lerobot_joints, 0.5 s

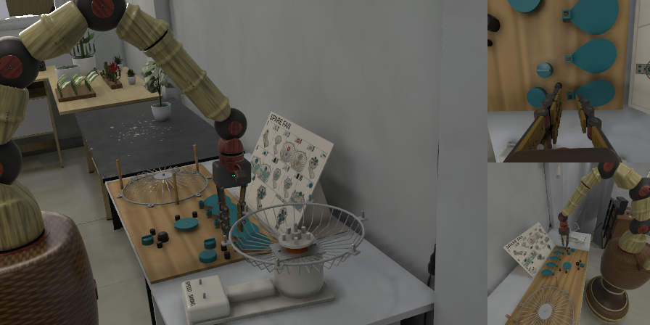R joints 0 22 31 92 1 39 -92, 576 2 811, -7 1 -100, 100 2 -7, 26. Torso joints 168. Base. Camera 207 -1337 1476, 28 90 -33, 94 -32 -8
{"j1.pos": 0.2, "j2.pos": 22.1, "j3.pos": 31.3, "j4.pos": 91.6, "j5.pos": 0.8, "j6.pos": 38.7, "j7.pos": -92.1, "grip.pos": 20, "t1.pos": 167.6, "forward.pos": 0.0, "left.pos": 0.0, "turn_left.pos": 0.0}

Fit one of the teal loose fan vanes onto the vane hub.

{"j1.pos": 0.1, "j2.pos": 22.0, "j3.pos": 31.6, "j4.pos": 91.8, "j5.pos": 0.6, "j6.pos": 37.8, "j7.pos": -92.3, "grip.pos": 20, "t1.pos": 167.7, "forward.pos": 0.0, "left.pos": -0.1, "turn_left.pos": 0.0}
